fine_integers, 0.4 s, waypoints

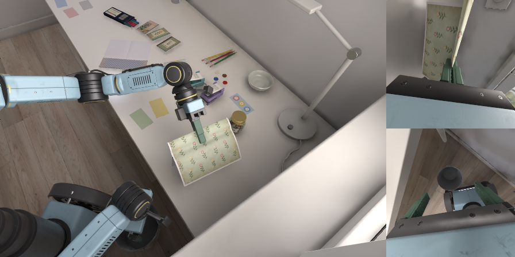R 449 120 -9, 0 0 -100, 0 -100 0, 110. L 582 352 139, 48 -62 -62, 38 -49 79, 2. Camera 597 0 758, -6 53 -85, 98 18 4
44904,12008,-883,-31416,-3,1,11000,58244,35204,13926,21403,7304,3477,175

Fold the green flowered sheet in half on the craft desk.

44893,12014,-909,-31417,-5,-1,11000,58446,34887,12907,17463,6053,4566,0
